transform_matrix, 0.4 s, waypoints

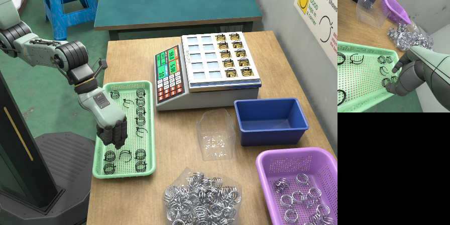R -86 -505 71, -17 5 -98, -25 -97 0, 21, tips 19 28 149, 20 84 151, 8 52 89, -13 49 80. Base. Camera -580 -956 822, 62 33 -71, 43 -90 -4
matrix: 0.953 -0.252 -0.168 -0.086 -0.247 -0.968 0.049 -0.505 -0.175 -0.005 -0.985 0.071; gripper: 0.021; thumb: 0.019 0.028 0.149; index: 0.020 0.084 0.151; middle: 0.008 0.052 0.089; ring: -0.013 0.049 0.080
base: 0.000 0.000 0.000

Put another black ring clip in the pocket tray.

matrix: 0.939 -0.287 -0.186 -0.104 -0.282 -0.958 0.056 -0.500 -0.195 0.000 -0.981 0.049; gripper: 0.020; index: 0.019 0.084 0.151; ring: -0.013 0.048 0.079
